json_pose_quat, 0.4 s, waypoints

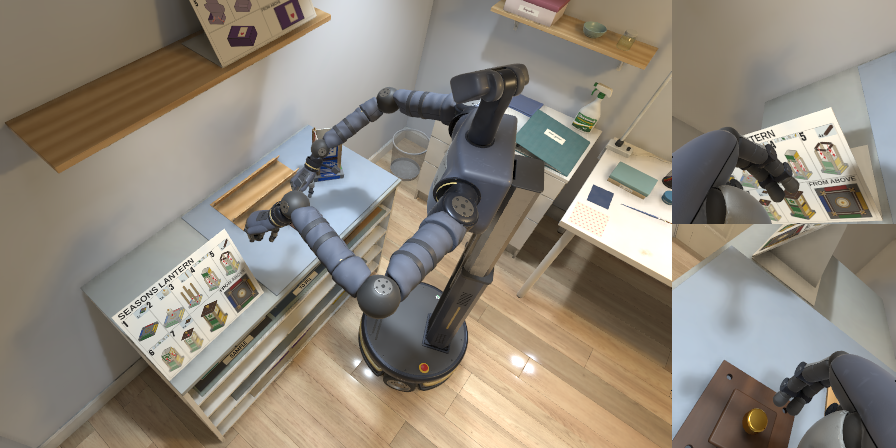R 598 -63 101, 0 1 -100, 43 90 1, 47, tips 15 16 124, 23 78 126, 6 78 126, -10 40 66, -21 39 60. L 560 350 404, 0 0 -100, -100 -5 0, 25, tips 15 -27 125, 24 -66 126, 6 -67 125, -10 -40 66, -22 -39 60. Base. Camera 183 984 1415, 15 -59 -79, -95 -31 4
{"right": {"position": [0.598, -0.063, 0.101], "rotation": [0.001, -0.222, -0.975, -0.003], "gripper": 0.047, "thumb": [0.015, 0.016, 0.124], "index": [0.023, 0.078, 0.126], "middle": [0.006, 0.078, 0.126], "ring": [-0.010, 0.040, 0.066], "little": [-0.021, 0.039, 0.060]}, "left": {"position": [0.560, 0.350, 0.404], "rotation": [0.000, -0.725, 0.688, 0.000], "gripper": 0.025, "thumb": [0.015, -0.027, 0.125], "index": [0.024, -0.066, 0.126], "middle": [0.006, -0.067, 0.125], "ring": [-0.010, -0.040, 0.066], "little": [-0.022, -0.039, 0.060]}, "base": [0.000, 0.000, 0.000]}

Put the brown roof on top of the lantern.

{"right": {"position": [0.602, -0.037, 0.078], "rotation": [0.002, -0.194, -0.981, 0.000], "thumb": [0.015, 0.015, 0.124], "index": [0.023, 0.078, 0.125]}, "left": {"index": [0.024, -0.067, 0.126], "little": [-0.021, -0.039, 0.060]}}
